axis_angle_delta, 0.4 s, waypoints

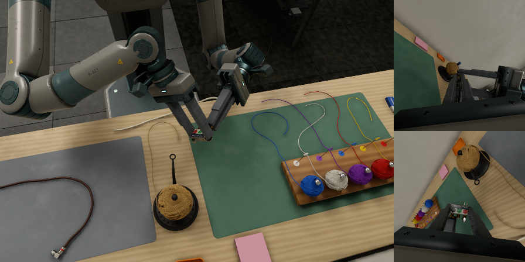R 641 84 917, 56 36 -74, -55 -51 -66, 54. L 628 122 926, 73 -68 -7, -28 -39 88, 10. Base. Camera 941 -34 1519, -45 16 -88, 27 96 4

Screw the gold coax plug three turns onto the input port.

right position: 0.0 0.1 0.0; rotation: -0.34 -0.87 -0.36 0.1; gripper: 4.4
left position: -0.1 0.0 0.0; rotation: 0.73 -0.68 -0.07 59.6; gripper: 0.0
base: 0.0 0.0 0.0
